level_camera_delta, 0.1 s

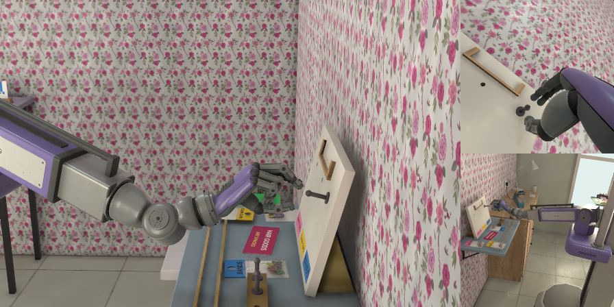R 107 379 1022, 96 29 0, 29 -96 3, 28, tips 15 26 122, 23 69 123, 7 69 123, -9 32 78, -18 32 70. Base. Camera 552, 0 28 96, 100 0 0

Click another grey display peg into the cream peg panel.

R487508491499488512501t500500500i500500500m500500500r500499499l500500500 B500500500
